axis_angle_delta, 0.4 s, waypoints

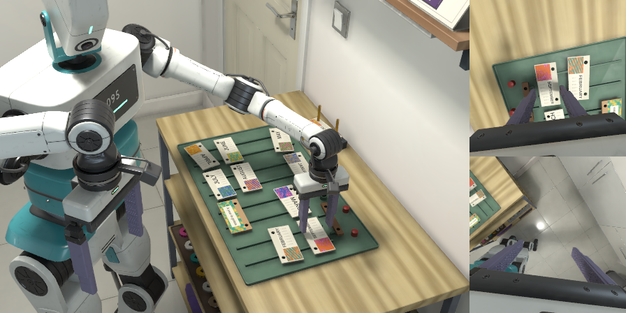R 372 -348 405, 0 0 -100, 0 -100 0, 128. L 563 230 46, 0 0 -100, -74 -67 0, 62. Base. Camera 837 -897 1149, -32 72 -61, 91 41 0

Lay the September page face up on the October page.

right position: 0.0 0.0 0.0
left position: 0.3 -0.9 -0.3; rotation: -0.64 -0.29 -0.71 0.7
base: 0.0 0.0 0.0
